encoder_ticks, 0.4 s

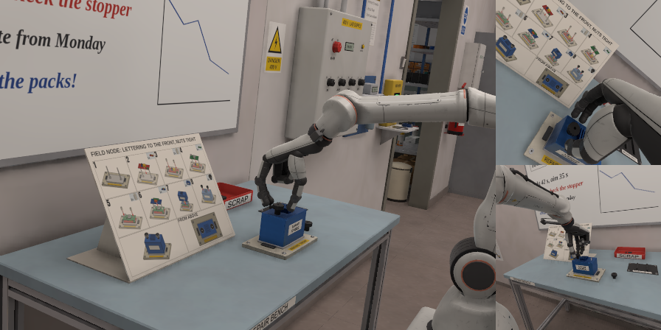R joints -12 -15 114 -24 51 3, 547 95 130, 1 0 -100, 100 0 1, 45, tips 20 32 177, 34 98 178, 9 97 178, -14 57 94, -30 55 85. Torso joints 358. Base. Camera -67 1359 513, 48 -85 -21, -85 -51 10
1914,1881,3349,1776,2630,2085,45,20,32,177,34,98,178,9,97,178,-14,57,94,-30,55,85,358,0,0,2048

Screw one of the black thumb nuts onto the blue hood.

1914,1880,3348,1778,2635,2082,40,22,36,176,34,97,178,9,97,178,-14,57,94,-30,55,85,358,0,0,2048
